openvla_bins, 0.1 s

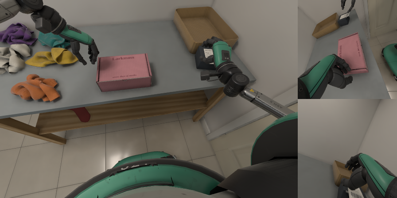R 241 -210 533, -19 -35 92, 12 -94 -33, 35, tips 15 22 125, 21 72 126, 4 72 126, -13 72 122, -27 74 109. L -251 -157 502, -13 64 75, -85 33 -42, 15, tips 15 -32 124, 21 -62 126, 4 -62 126, -12 -63 122, -27 -65 109. Base. Camera 1284, 2 -50 -86

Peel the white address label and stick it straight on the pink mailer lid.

143 139 133 139 140 131 93 128 128 128 128 128 128 128 128 128 128 128 128 128 128 128 128 128 128 128 128 128 42 128 128 128 128 128 128 128 128 128 128 128 128 128 128 128 128 128 128
